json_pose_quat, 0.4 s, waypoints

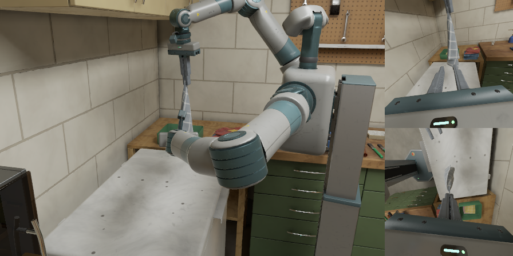R 530 22 443, -2 -17 -99, 99 -14 0, 2. L 470 223 271, 42 -87 -25, -90 -44 1, 29. Base. Camera -35 1243 665, 38 -87 -30, -91 -40 1
{"right": {"position": [0.530, 0.022, 0.443], "rotation": [0.056, 0.751, 0.654, -0.065], "gripper": 0.002}, "left": {"position": [0.470, 0.223, 0.271], "rotation": [0.326, 0.672, -0.417, 0.518], "gripper": 0.029}, "base": [0.000, 0.000, 0.000]}

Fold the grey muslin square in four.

{"right": {"position": [0.537, 0.021, 0.443], "rotation": [0.064, 0.661, 0.746, -0.056], "gripper": 0.000}, "left": {"position": [0.466, 0.204, 0.268], "rotation": [0.349, 0.669, -0.406, 0.515]}}
